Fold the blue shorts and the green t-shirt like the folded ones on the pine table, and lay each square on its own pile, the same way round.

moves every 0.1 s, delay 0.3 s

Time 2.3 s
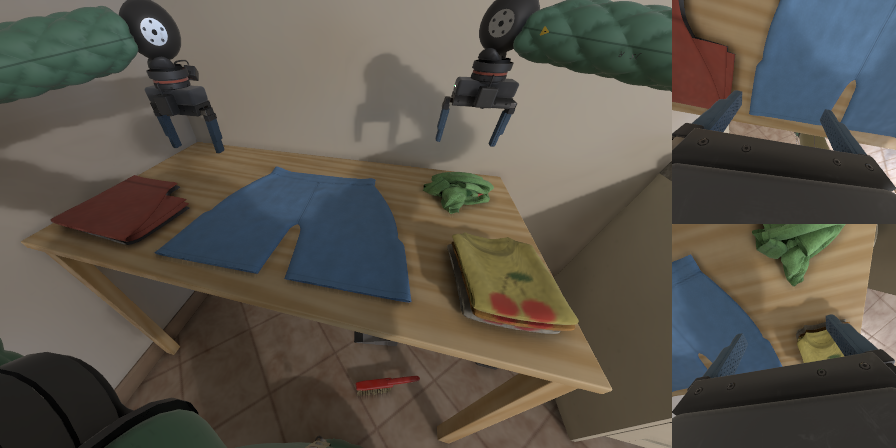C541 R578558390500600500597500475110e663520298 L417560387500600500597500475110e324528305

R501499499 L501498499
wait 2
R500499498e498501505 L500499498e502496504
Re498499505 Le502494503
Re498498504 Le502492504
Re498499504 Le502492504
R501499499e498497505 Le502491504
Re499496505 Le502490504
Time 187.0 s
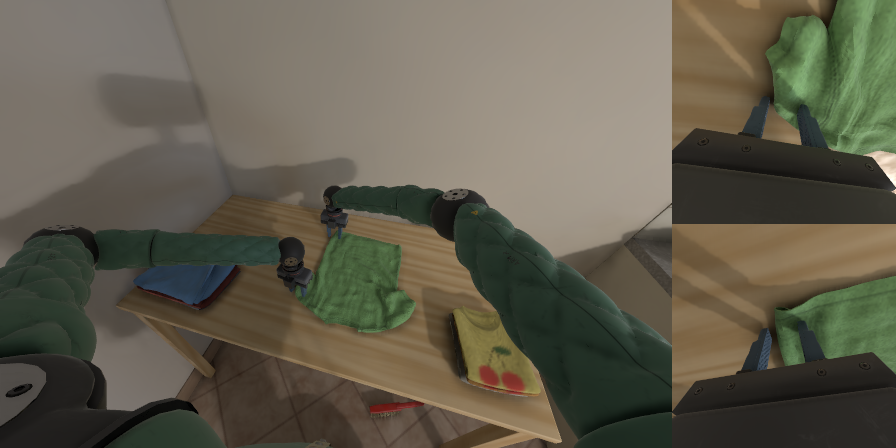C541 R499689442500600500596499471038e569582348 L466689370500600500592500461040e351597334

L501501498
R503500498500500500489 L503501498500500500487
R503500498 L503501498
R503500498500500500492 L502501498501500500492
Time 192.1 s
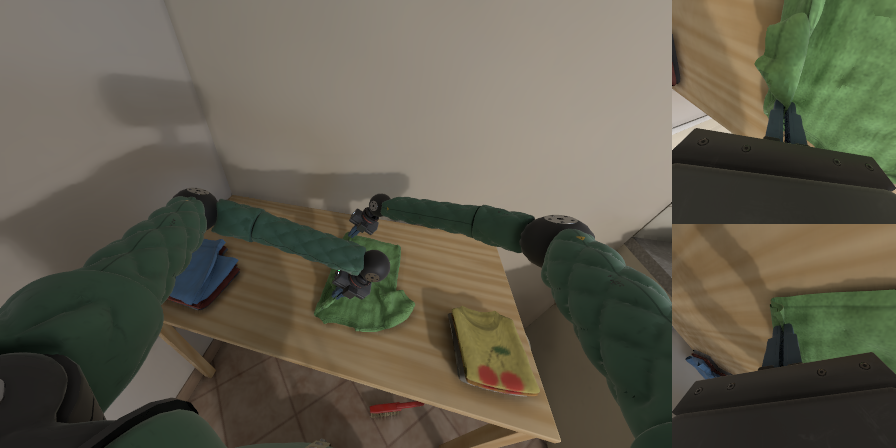C541 R516682436450586515582552475003e617591333 L500678359449585511583553480005e412592372

R504504497501500505500 L510509496501499504500e532491507
R503503498501500504500 L508508496501499503500e526496504
R502503498 L505506498501499502500e518499502
R501501498501500501500 L503504498e512503500
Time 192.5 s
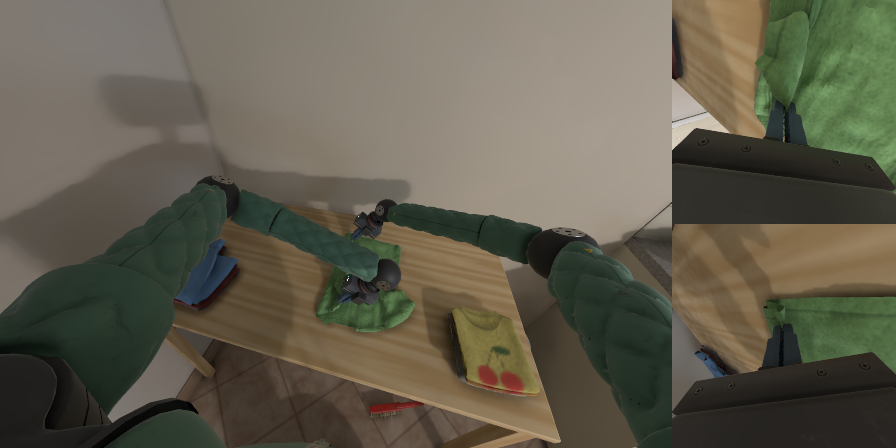C541 R518685435444581517577559476003e620596329 L505683357442581511579559484005e426587376

L501502498500500501500
R500498499
hold
hold
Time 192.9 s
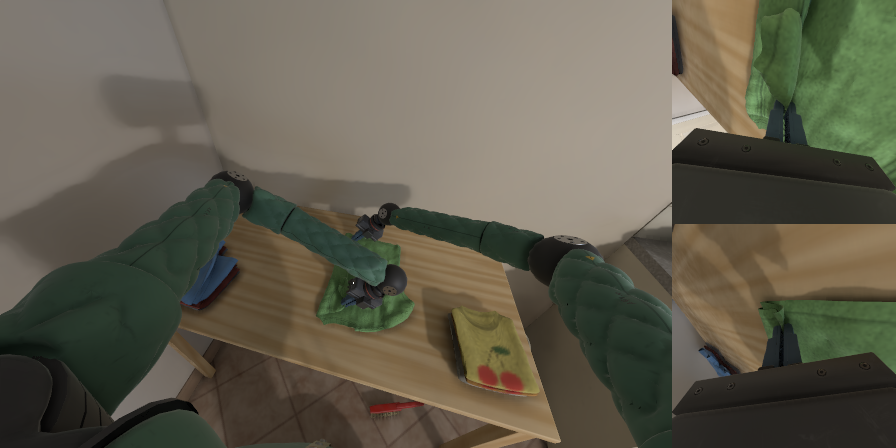C541 R519686435441579518575561476003e621598328 L506686357440579512577562485005e430586376

hold
hold
hold
R499497499
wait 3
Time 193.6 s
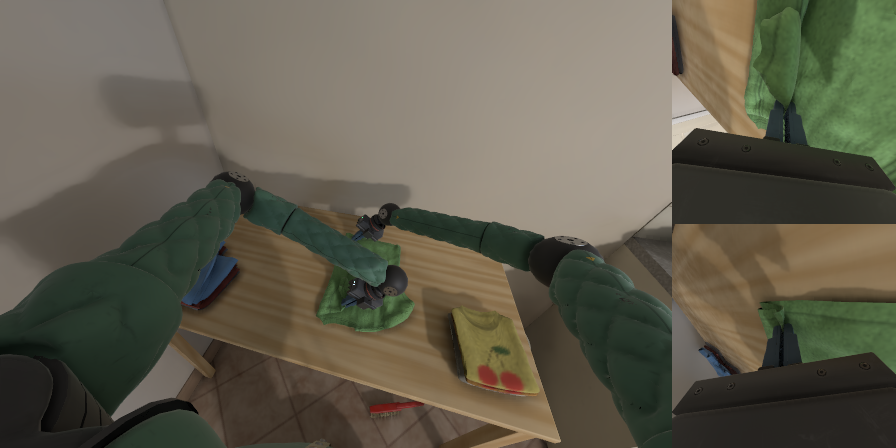C541 R519686435441579518575561476003e621598328 L507686357439579512577562485005e430587376

R501498499
R502498499 L501498499
R503498498
R504499497
R505498497
R505498498500500500510 L501499498500500500504
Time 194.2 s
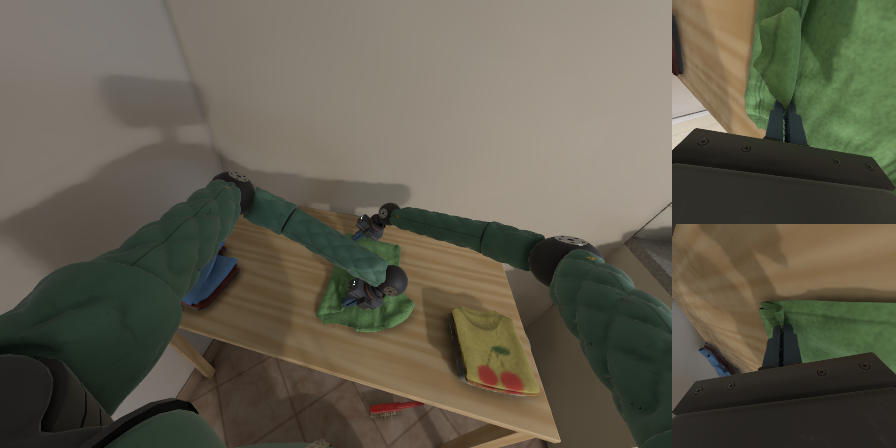C541 R519686435441579518576561476003e621598328 L507686357439579512577562485005e431587376

R503498498500500500505
R502498498500500500512 L501499499501500500510
L501498499e505497501
R500496499500500500515 L501497499500500500508e508493502
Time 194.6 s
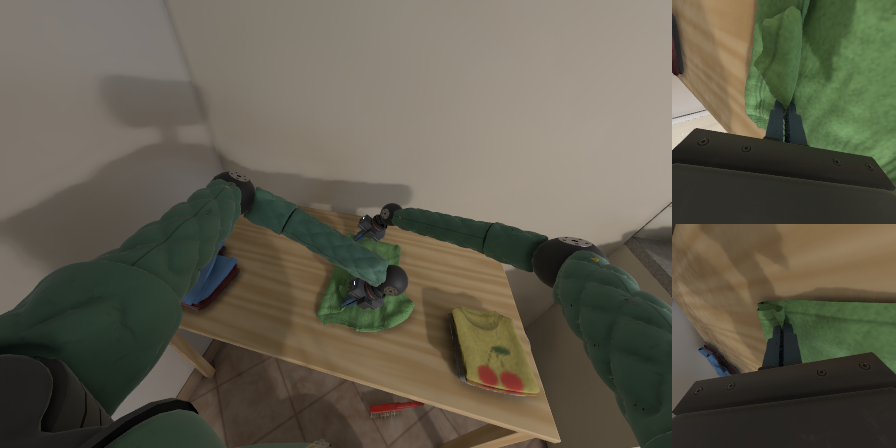C541 R521686435441579518576561476003e623598327 L507686357439579512577562485007e431587376

R501496499500500499500 L501496499499500499500e504493502
R503495498500499497505 L502496498499501497505
R506491497499498495500 L506492497499503495500
R508488496498498494505 L509489496499504493504
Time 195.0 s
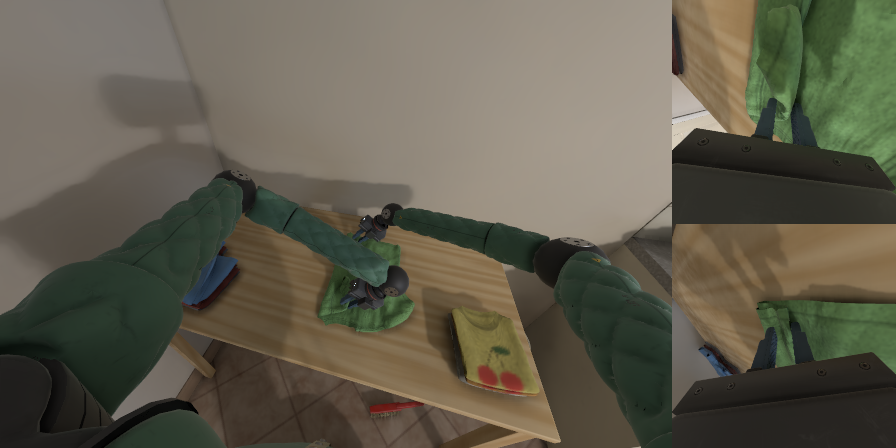C541 R522686434441579517575561476022e623598327 L507686357439579512577562485022e432584377

R511486496498498493500 L512487496499504493500
R514485495498498492500 L513486495498503492500
R515486495498499492500 L515485495498502492500
R516485495497500491504 L516484496498501491504
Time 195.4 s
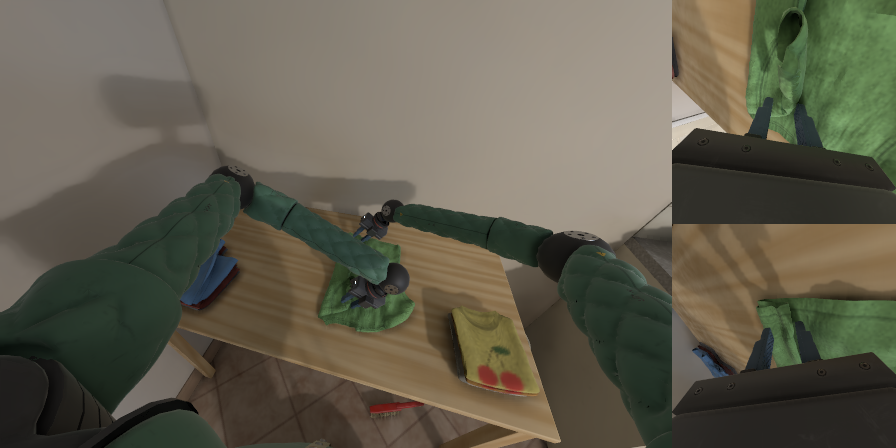C541 R524683433447583515580555477032e624591328 L510682356446583513581555481031e430582377

R517486494497500490500 L518482496498501491500
R518484493497500490500e496479507 L519481495497500490500e496494501
R519484492497500490500 L521480496497500490500
R520484492497500490504 L523481496497500490504
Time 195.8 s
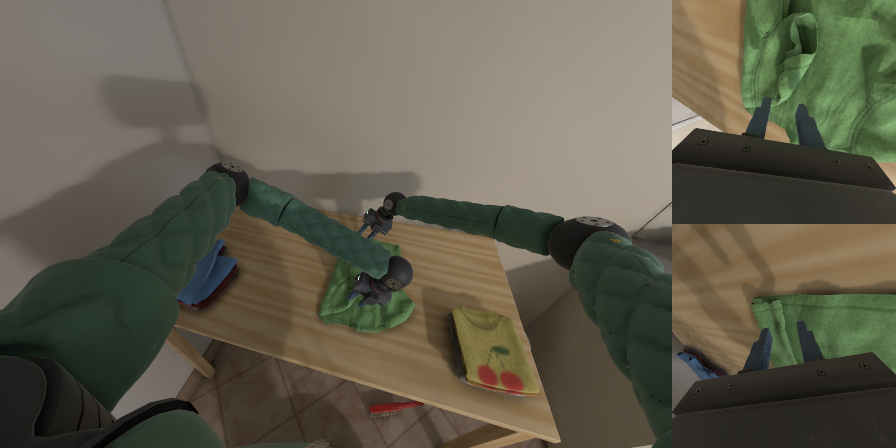C541 R531677432457589511586545476036e626582330 L516677355457589512586545477035e427580377

R521488492497499490500 L524484496497500490500
R521490492497499490500 L523487496498499490500
R520494493498500491500 L523492496498499491500
R521496492498500491500 L524496495498498492500
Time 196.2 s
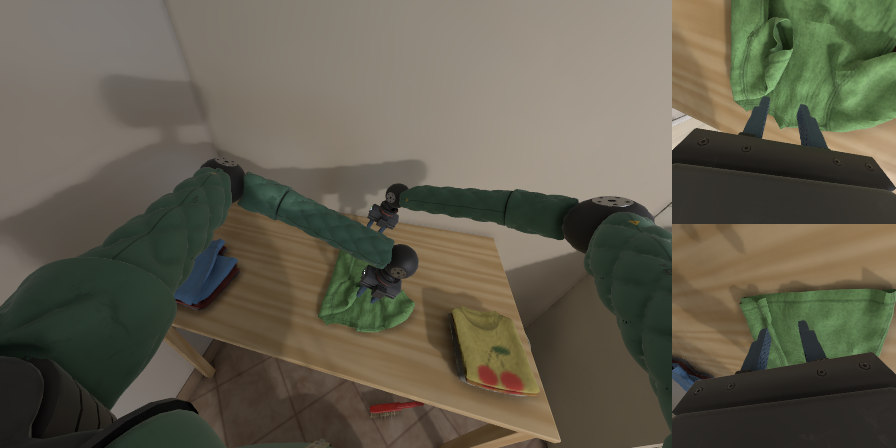C541 R540671429472596507592529475040e628572331 L527668353472596507592529475039e426578378

R521499491498500492500 L525499495498497493500e510510499
R521499492498500493500 L525500495499496493500e511510499
R521501491498500494500 L526500495499496493500e511510499
R522501491498500494500 L527501495499495493500e512511499
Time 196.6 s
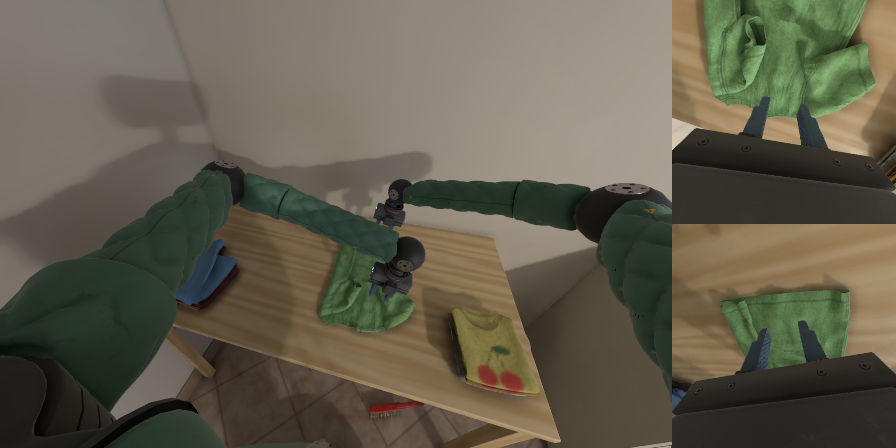C541 R548670426483598504595518475040e630566331 L536666352482598504595519477039e428581377

R522502491498500493500 L527501496499495493500
R520503492498500494500 L525503496499496494500
R517503493499500495500 L521503496499497495500
R514504493499500496500 L518502496499498495500
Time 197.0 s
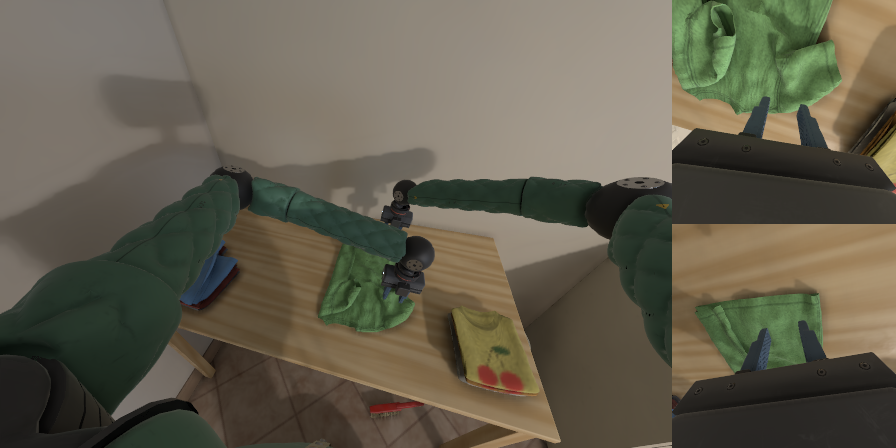C541 R558671423493600501596507474040e632563329 L548667350492600502598508484039e433584377

R510503495499500496500 L513501497500498496500
R507502496 L508501498
L503500499500499499500
L501499499
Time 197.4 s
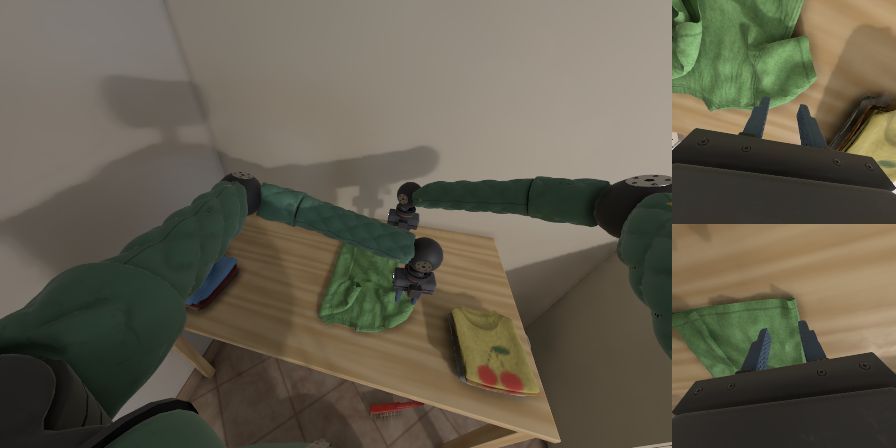C541 R564673421498600500597502474040e633562328 L555669349498600500599502487039e437588376

hold
hold
hold
hold
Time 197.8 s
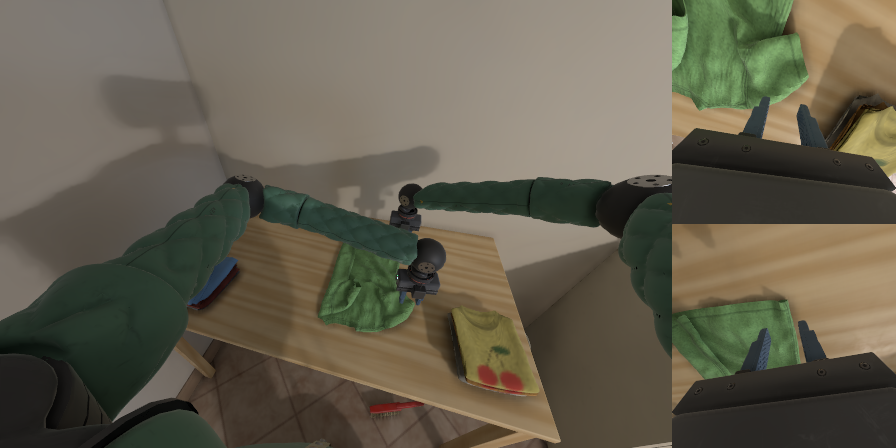C541 R565673420500600499597500474040e633562328 L557669349499600500599501488039e437589376

L498499499
hold
R498499499 L498499499
hold
R499498499
hold
L498499500500501500500
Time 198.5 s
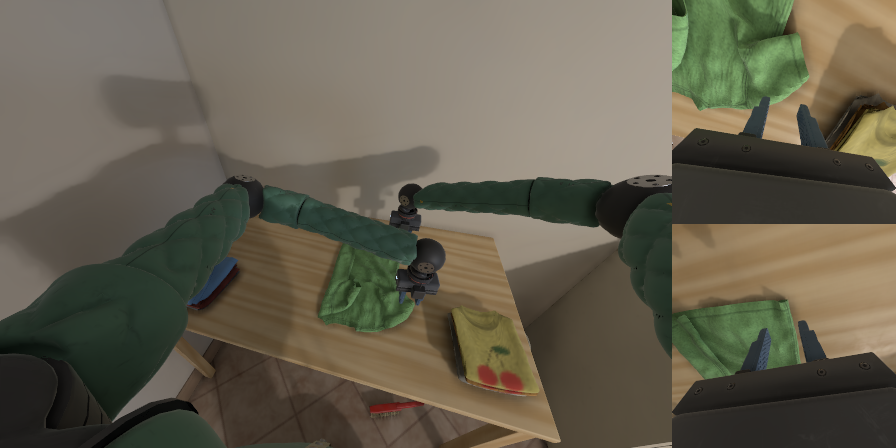C541 R565674420500600499597500474040e633562328 L557669349499600500599501488039e437589376

L494499501500502500500
L489498503500503500500
L484498505500504500500
L478498508500506500497e479494500
L473499510500508500500e474492500
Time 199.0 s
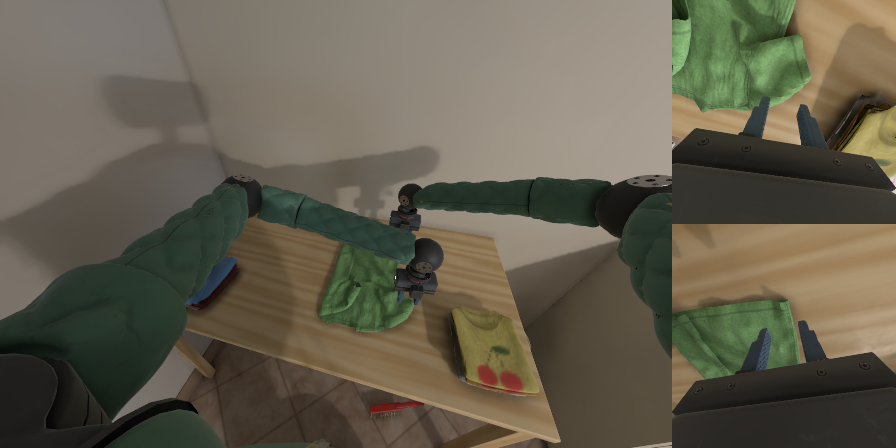C541 R565673420500600499597500474040e633562328 L555669350499600500599501486039e435589376

Re491505505 L470498512500509500500e472492499
L469499513500510500500e470493498
L470498512500510500497
L470499511500510500500
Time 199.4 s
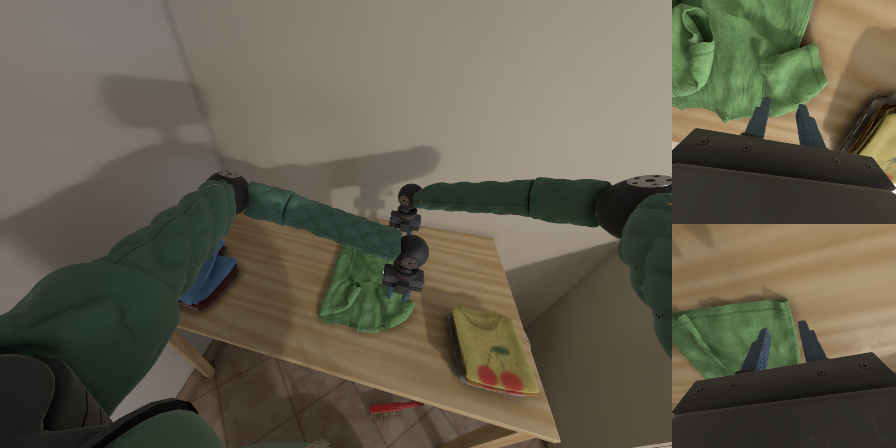C541 R565674420500600499597500474040e633562328 L544669354499600500597501475036e424585376

L472499511500509500500
L472499511500507500500
L472500512500505500500e476493495
L472502513e476495494
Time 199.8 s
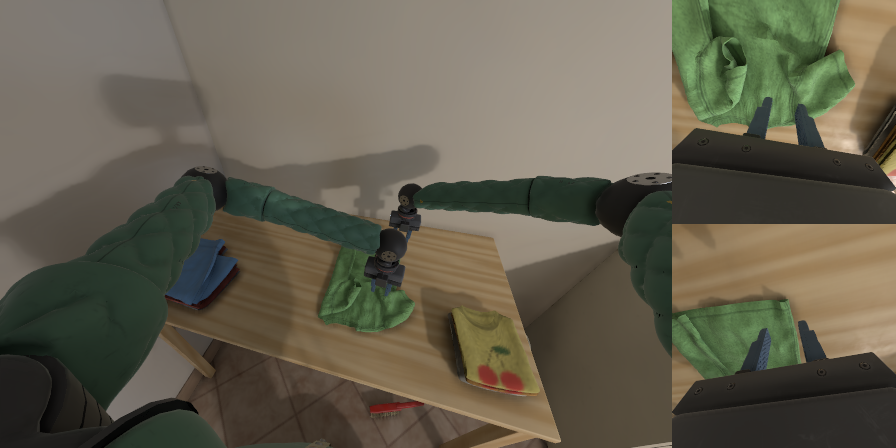C541 R565673420500600499597500474040e633561329 L533669359500600500592500462033e412582374

L472505513
L473508511
L476509510
L482509507
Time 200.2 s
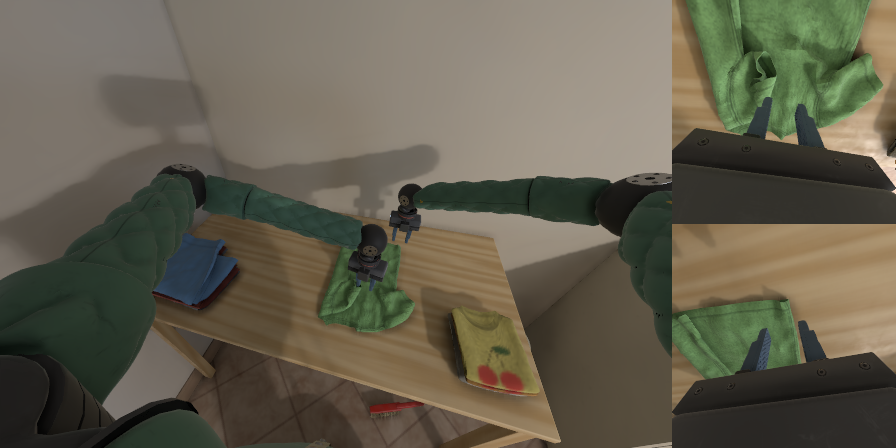C541 R565674420500600499597500474040e633562329 L521671365500600500591500458033e400580372

L489510504
L495511502
L498512500
L500512499e506506501
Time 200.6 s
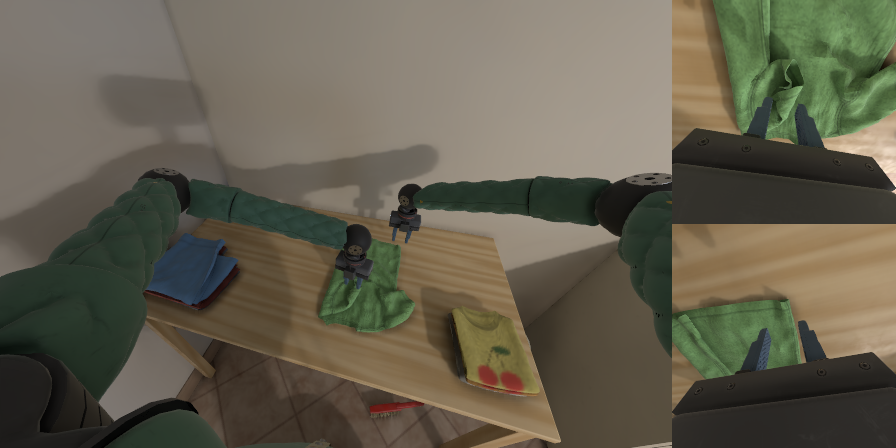C541 R565674420500600499597500474040e634562329 L513675368500600500591500458033e393581369

L500513499
L500513499
L500513499
L500511499
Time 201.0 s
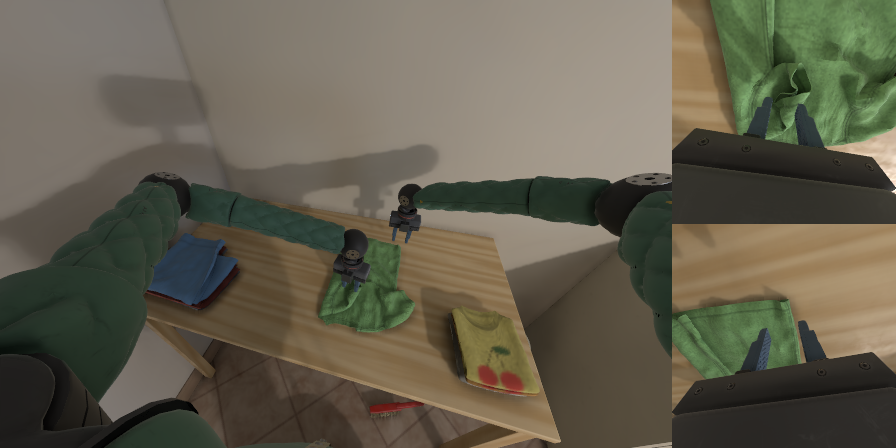C541 R565674420500600499597500474040e633562329 L512681369500600500591500458033e394583368

L500509498
L501505498
L501502499500500500497
L500500499500500500496
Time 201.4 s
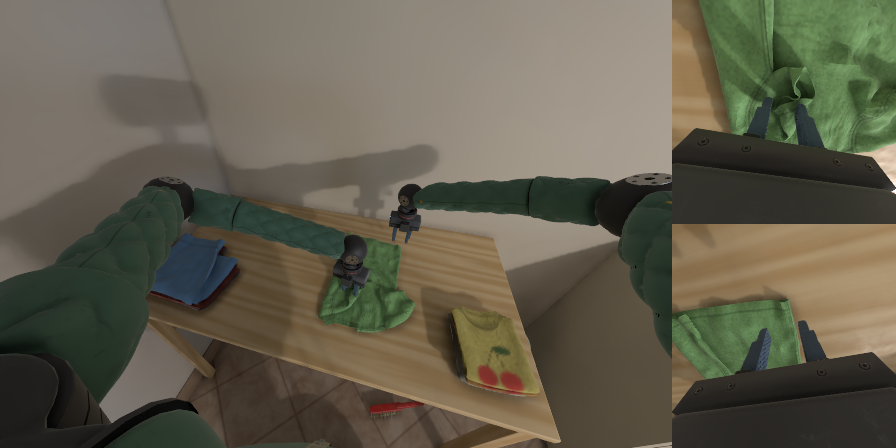C541 R565674420500600499597500474040e634562329 L512687369500600500591500458033e394586368

L500499499500500500508
L500499499500500500503
hold
hold
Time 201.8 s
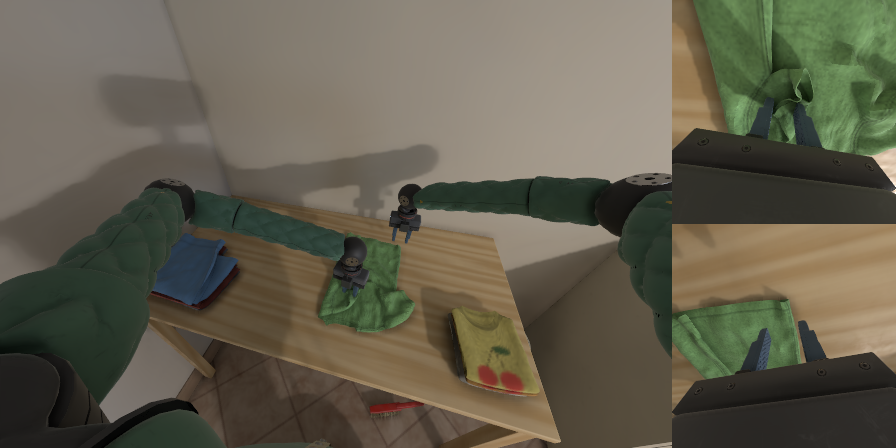C541 R565674420500600499597500474040e633562329 L512687369500600500591500458029e394587368

L501498499
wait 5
L502499498
hold
hold
hold
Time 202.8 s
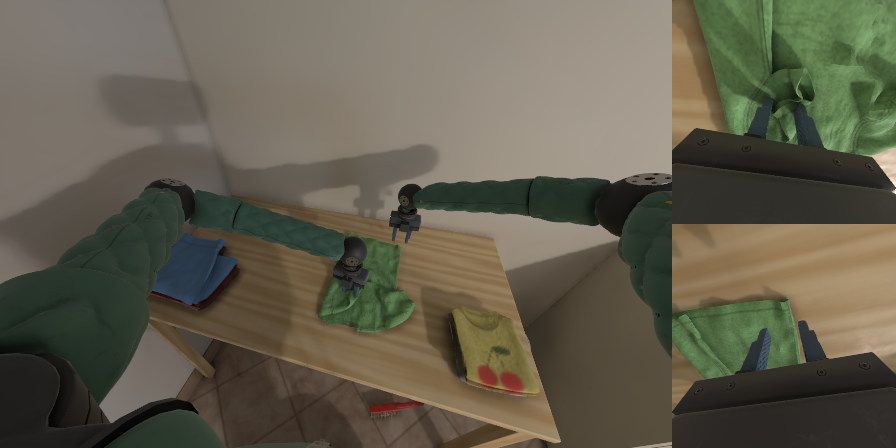C541 R565674420500600499597500474040e634562329 L512687369500600500591500458032e395587368

L501498498501500500490
L502497496501500500490
L503497495500500501490
L503497495500500501490
L504498496500500500500
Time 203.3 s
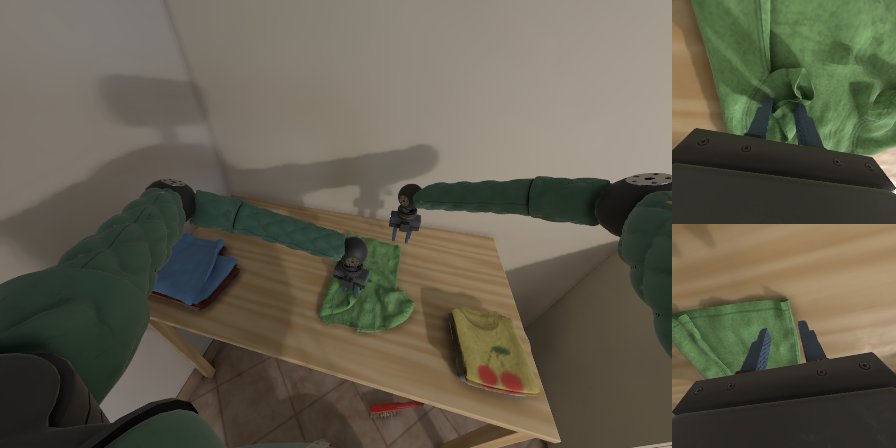C541 R565674420500600499597500474040e634562329 L513687368500600500591500458023e395587368

L504498496500500500494
L503499497
L503499497
L502499498
